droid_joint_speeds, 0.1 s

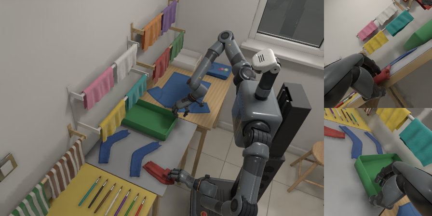R joints 99 92 -124 136 -143 38 -102, 408 -212 126, -1 -1 -100, 97 22 -1, 35, tips 17 21 124, 26 72 125, 6 72 125, -15 73 121. L joints 11 65 -80 98 -93 -61 149, 412 176 8, 72 -22 -65, -63 18 -76, 30, tips 17 -23 124, 26 -69 125, 6 -69 125, -14 -68 121. Torso joints 667. Base. Camera 465 1039 1346, 4 -73 -68, -99 -12 7

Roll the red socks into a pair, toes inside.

[0.00, 0.00, 0.00, 0.00, 0.00, 0.00, 0.00, 0.63, 0.000, 0.000, 0.000, 0.000, 0.000, 0.000, 0.000, 0.000, 0.000, 0.000, 0.000, 0.000, 0.00, 0.00, 0.01, 0.01, 0.01, 0.01, -0.01, 0.76, -0.003, -0.012, 0.001, -0.005, 0.023, 0.003, 0.000, 0.015, 0.003, 0.000, 0.000, 0.000, 0.000, 0.000, 0.000, 0.00]
